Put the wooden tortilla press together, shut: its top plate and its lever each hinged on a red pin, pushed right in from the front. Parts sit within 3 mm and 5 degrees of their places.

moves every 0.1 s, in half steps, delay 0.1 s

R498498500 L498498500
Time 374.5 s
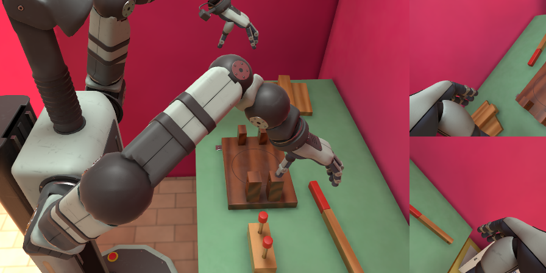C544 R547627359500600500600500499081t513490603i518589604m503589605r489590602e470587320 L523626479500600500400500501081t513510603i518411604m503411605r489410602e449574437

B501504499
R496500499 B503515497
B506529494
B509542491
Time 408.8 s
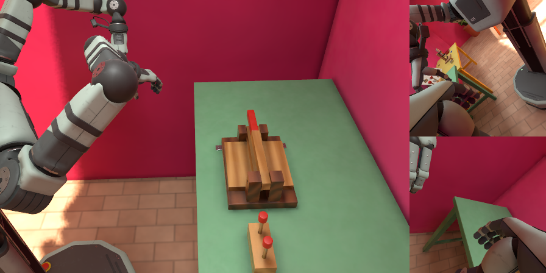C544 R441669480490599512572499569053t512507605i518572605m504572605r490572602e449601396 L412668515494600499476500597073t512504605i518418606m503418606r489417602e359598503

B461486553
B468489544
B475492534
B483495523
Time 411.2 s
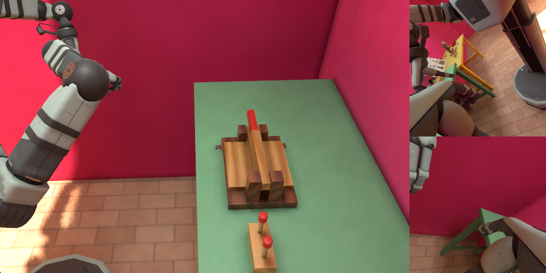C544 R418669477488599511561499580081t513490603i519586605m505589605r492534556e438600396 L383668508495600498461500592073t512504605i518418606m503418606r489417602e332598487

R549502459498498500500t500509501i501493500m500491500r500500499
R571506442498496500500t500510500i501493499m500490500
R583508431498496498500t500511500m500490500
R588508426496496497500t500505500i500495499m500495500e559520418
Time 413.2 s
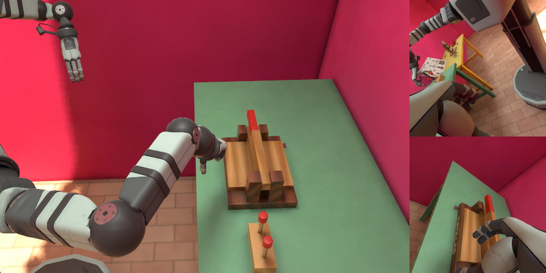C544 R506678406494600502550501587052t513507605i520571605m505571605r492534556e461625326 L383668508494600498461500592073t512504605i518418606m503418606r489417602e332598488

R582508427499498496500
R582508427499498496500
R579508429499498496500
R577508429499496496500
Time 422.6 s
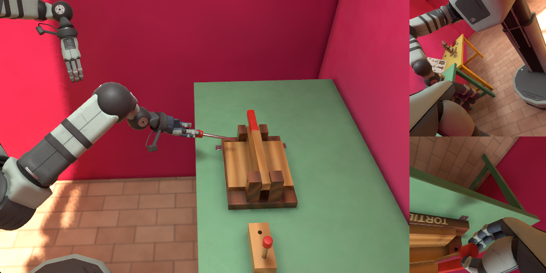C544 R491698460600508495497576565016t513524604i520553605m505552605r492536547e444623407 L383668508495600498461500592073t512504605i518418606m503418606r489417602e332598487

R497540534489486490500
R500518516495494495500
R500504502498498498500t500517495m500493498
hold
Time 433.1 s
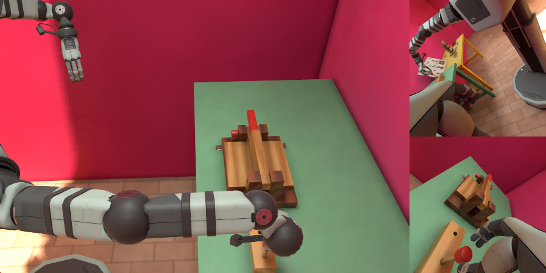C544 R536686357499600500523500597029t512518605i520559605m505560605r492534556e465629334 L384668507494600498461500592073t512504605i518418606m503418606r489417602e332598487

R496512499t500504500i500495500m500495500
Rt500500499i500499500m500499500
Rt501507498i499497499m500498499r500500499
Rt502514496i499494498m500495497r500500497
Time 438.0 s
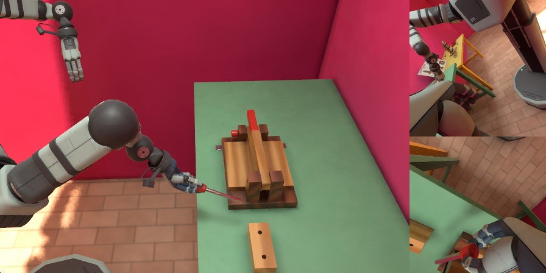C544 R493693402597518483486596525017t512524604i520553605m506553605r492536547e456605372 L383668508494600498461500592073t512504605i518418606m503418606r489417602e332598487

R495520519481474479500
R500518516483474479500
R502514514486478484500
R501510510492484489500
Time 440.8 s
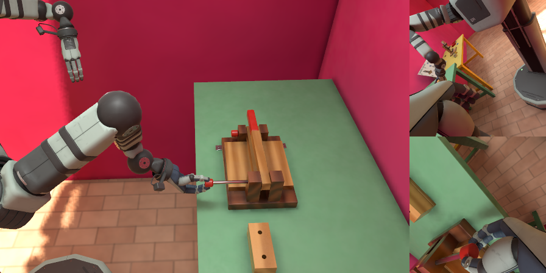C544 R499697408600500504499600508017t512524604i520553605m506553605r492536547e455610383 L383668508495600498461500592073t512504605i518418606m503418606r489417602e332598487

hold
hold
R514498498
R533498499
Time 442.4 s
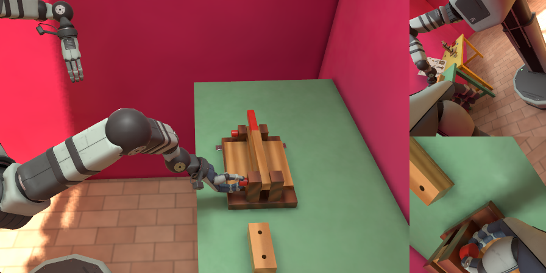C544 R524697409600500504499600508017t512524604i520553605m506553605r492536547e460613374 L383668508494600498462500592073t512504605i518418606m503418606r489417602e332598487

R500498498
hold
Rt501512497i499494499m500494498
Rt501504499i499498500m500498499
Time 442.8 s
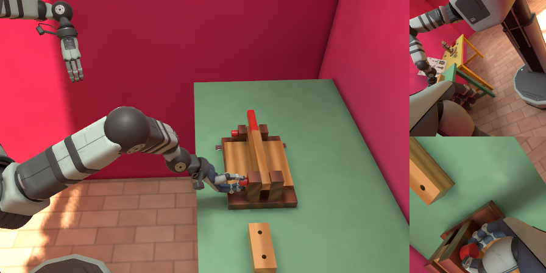C544 R524697409600500504499600508016t511524604i521553605m505553605r492536547e460613374 L383668508495600498461500592073t512504605i518418606m503418606r489417602e332598487

Rt501500500i499500500m500501500
Rt500499500i500501500
Rt500499500m500501500
Ri500501500m500501500
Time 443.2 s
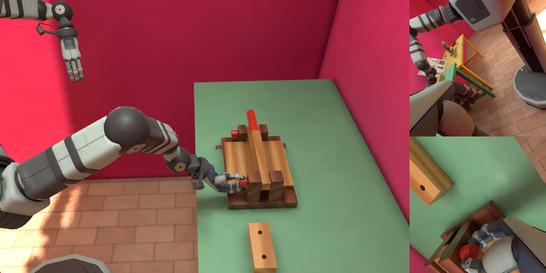C544 R524697409600500504499600508020t511523604i521555605m505554605r492536547e460613374 L383668508494600498461500592073t512504605i518418606m503418606r489417602e332598487

Rt500497500i500503500m500503500
Rt501494500i500508500m500508500r500499502
Rt501491500i499511500m500510500r500499504
Ri499508500r500499504
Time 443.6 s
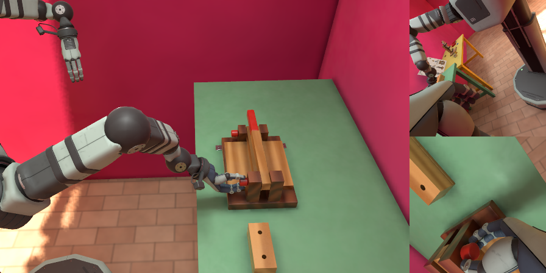C544 R524697409600500504499600508029t512519604i521560605m505560605r492535548e460613374 L383668508494600498461500592073t512504605i518418606m503418606r489417602e332598487

Rr500499505
Rr500499505
R496498499
R480498497
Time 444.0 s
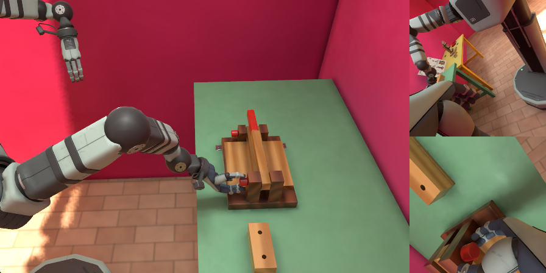C544 R524697409600500504499600508040t512513604i520566605m505566605r492534554e460613374 L383668508494600498461500592073t512504605i518418606m503418606r489417602e332598487

R462496496r500500501
R450494497
R442492497
R436484497
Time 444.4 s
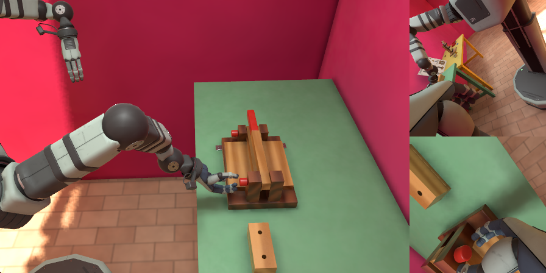C544 R516697408600500504499600508041t512513604i520566605m505566605r492534555e458611376 L383668508494600498461500592073t512504605i518418606m503418606r489417602e332598487

R434472496
R436458497
R440452497
R452458497
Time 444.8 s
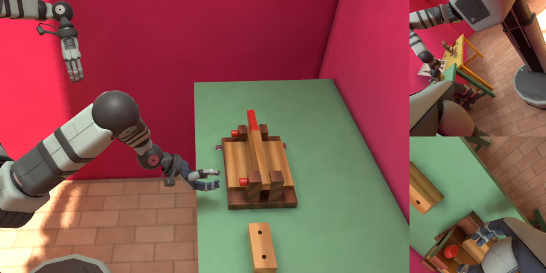C544 R502690408600500504499600508041t512513604i520566605m505566605r492534555e452603379 L383668508494600498461500592073t512504605i518418606m503418606r489417602e332598487

R468470497e484480498
R484484496
hold
hold
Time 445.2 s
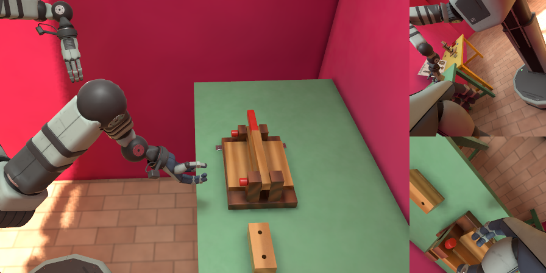C544 R497685408600500504499600508041t512513604i520566605m505566605r492534555e450600378 L383668508495600498462500592073t512504605i518418606m503418606r489417602e332598487

hold
hold
hold
hold
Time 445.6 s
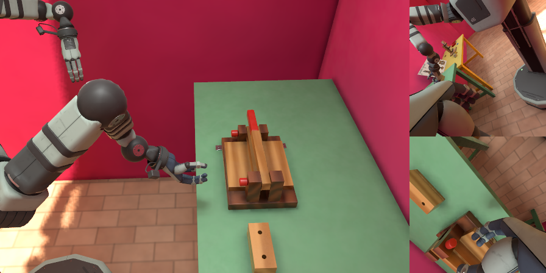C544 R497685408600500504499600508041t512513604i520566605m505566605r492534555e450600378 L383668508495600498461500592073t512504605i518418606m503418606r489417602e332598487

hold
hold
hold
hold
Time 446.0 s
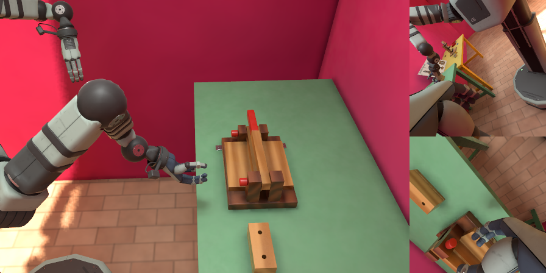C544 R497685408600500504499600508041t512513604i520566605m505566605r492534555e450600378 L383668508495600498461500592073t512504605i518418606m503418606r489417602e332598487

done
